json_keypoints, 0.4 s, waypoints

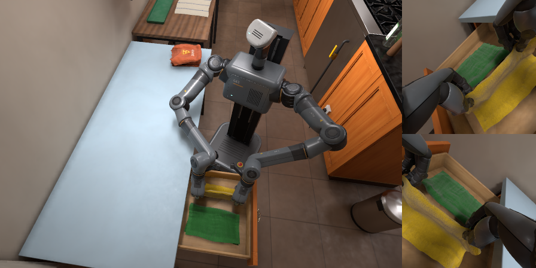R 645 14 757, -17 -7 -98, 91 38 -18, 1, tips 20 41 122, 25 59 125, 6 57 124, -13 52 121. L 578 185 760, -17 -6 -98, -97 -15 17, 2, tips 15 -41 122, 25 -59 124, 6 -60 125, -13 -53 121. Base. Camera 956 167 1841, -48 -25 -84, -49 87 2
{"right": {"points": [664.9, 22.7, 875.5, 635.4, 10.5, 759.3, 654.1, 18.2, 755.6], "thumb": [19.8, 41.3, 122.0], "index": [24.6, 59.3, 125.2], "middle": [5.6, 57.3, 124.5], "ring": [-13.0, 51.9, 121.4]}, "left": {"points": [597.5, 192.1, 878.2, 567.0, 183.1, 762.0, 588.2, 186.2, 758.2], "thumb": [15.5, -41.1, 121.6], "index": [24.6, -58.8, 124.5], "middle": [5.6, -60.0, 124.6], "ring": [-13.1, -53.2, 120.9]}, "base": [0.0, 0.0, 0.000]}

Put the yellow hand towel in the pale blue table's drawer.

{"right": {"points": [681.0, 29.0, 858.0, 652.1, 16.9, 741.7, 670.3, 24.4, 738.1], "thumb": [20.2, 62.7, 112.2], "index": [23.6, 42.5, 118.7], "middle": [5.6, 49.7, 120.9], "ring": [-13.1, 52.3, 121.4]}, "left": {"points": [613.2, 199.0, 861.2, 583.8, 189.9, 744.8, 603.3, 192.8, 741.4], "thumb": [19.9, -61.4, 112.2], "index": [23.7, -43.8, 118.6], "middle": [5.6, -51.5, 120.9], "ring": [-13.2, -53.5, 120.8]}}
